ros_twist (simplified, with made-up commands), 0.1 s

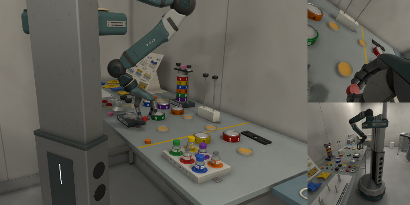R 179 -152 78, 0 0 -100, 55 -83 0, 18, tips 15 29 124, 24 62 126, 7 63 125. Base. Camera -742 -731 444, 83 48 -27, 51 -86 1

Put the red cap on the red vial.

twist: {linear: {x: -0.069, y: -0.187, z: 0.067}, angular: {x: 0.00, y: 0.00, z: -0.70}}
gripper: {position: 0.003}
thumb: {thumb_x: 0.000, thumb_y: 0.010, thumb_z: -0.010}
index: {index_x: 0.000, index_y: 0.000, index_z: 0.000}
middle: {middle_x: 0.000, middle_y: 0.000, middle_z: 0.000}
cmd_vel: {linear: {x: 0.000, y: 0.000}, angular: {z: 0.00}}
